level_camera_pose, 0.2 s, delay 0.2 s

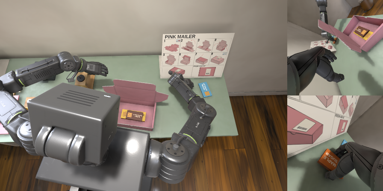R 270 1030 500, 2 100 1, 95 -2 31, 58, tips 12 2 104, 17 72 105, 3 73 105, -11 74 102, -23 72 92. L -239 811 470, 5 95 31, -100 3 9, 50, tips 12 -8 105, 17 -71 105, 3 -71 106, -10 -71 102, -23 -72 92. Base. Camera 1042, 0 92 39, 100 0 0
R568758375502600501595498531058t500500500i500500500m500500500r500500500l500500500 L440703367505595531400503509050t500500500i500500500m500500500r500500500l500500500 B500500500

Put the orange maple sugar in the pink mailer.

R568758375502600501595498531032t500508500i500494500m500491500r500489500l500490500 L440703368505595530400502509050
